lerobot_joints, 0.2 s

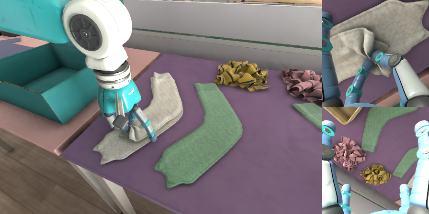R joints 78 66 -44 89 95 -116 -48, 477 -345 1174, 0 0 -100, 0 100 0, 126, tips 0 -73 123, 72 0 123, 0 72 123, -72 0 123. L joints 52 50 -75 121 60 -83 75, 330 193 830, 1 1 -100, -99 11 -1, 1, tips 0 4 123, 75 0 122, 0 -11 122, -75 0 122. Torso joints 490. Base. Head 22 42. Camera 154 31 1090, 69 28 -67, 37 -93 0
{"right_j1.pos": 78.1, "right_j2.pos": 65.9, "right_j3.pos": -43.7, "right_j4.pos": 89.4, "right_j5.pos": 94.9, "right_j6.pos": -115.5, "right_j7.pos": -48.1, "right_grip.pos": 100, "right_thumb_x.pos": 0.0, "right_thumb_y.pos": -72.6, "right_thumb_z.pos": 123.2, "right_index_x.pos": 72.4, "right_index_y.pos": 0.0, "right_index_z.pos": 123.3, "right_middle_x.pos": 0.0, "right_middle_y.pos": 72.4, "right_middle_z.pos": 123.3, "right_ring_x.pos": -72.4, "right_ring_y.pos": 0.0, "right_ring_z.pos": 123.3, "left_j1.pos": 51.7, "left_j2.pos": 49.8, "left_j3.pos": -75.1, "left_j4.pos": 121.0, "left_j5.pos": 60.0, "left_j6.pos": -83.0, "left_j7.pos": 75.3, "left_grip.pos": 1, "left_thumb_x.pos": 0.0, "left_thumb_y.pos": 3.7, "left_thumb_z.pos": 123.5, "left_index_x.pos": 75.3, "left_index_y.pos": 0.0, "left_index_z.pos": 122.0, "left_middle_x.pos": 0.0, "left_middle_y.pos": -10.6, "left_middle_z.pos": 122.4, "left_ring_x.pos": -75.3, "left_ring_y.pos": 0.0, "left_ring_z.pos": 122.0, "t1.pos": 490.0, "forward.pos": 0.0, "left.pos": 0.0, "turn_left.pos": 0.0, "pan.pos": 21.9, "tilt.pos": 41.9}

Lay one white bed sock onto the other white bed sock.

{"right_j1.pos": 78.1, "right_j2.pos": 65.9, "right_j3.pos": -43.7, "right_j4.pos": 89.4, "right_j5.pos": 94.9, "right_j6.pos": -115.5, "right_j7.pos": -48.1, "right_grip.pos": 100, "right_thumb_x.pos": 0.0, "right_thumb_y.pos": -72.5, "right_thumb_z.pos": 123.2, "right_index_x.pos": 72.3, "right_index_y.pos": 0.0, "right_index_z.pos": 123.3, "right_middle_x.pos": 0.0, "right_middle_y.pos": 72.3, "right_middle_z.pos": 123.3, "right_ring_x.pos": -72.3, "right_ring_y.pos": 0.0, "right_ring_z.pos": 123.3, "left_j1.pos": 51.4, "left_j2.pos": 49.9, "left_j3.pos": -75.3, "left_j4.pos": 121.1, "left_j5.pos": 59.7, "left_j6.pos": -82.8, "left_j7.pos": 75.4, "left_grip.pos": 0, "left_thumb_x.pos": 0.0, "left_thumb_y.pos": -21.3, "left_thumb_z.pos": 103.7, "left_index_x.pos": 75.2, "left_index_y.pos": 0.0, "left_index_z.pos": 121.7, "left_middle_x.pos": 0.0, "left_middle_y.pos": 22.1, "left_middle_z.pos": 96.2, "left_ring_x.pos": -75.2, "left_ring_y.pos": 0.0, "left_ring_z.pos": 121.8, "t1.pos": 489.9, "forward.pos": 0.0, "left.pos": 0.0, "turn_left.pos": 0.0, "pan.pos": 21.8, "tilt.pos": 41.9}
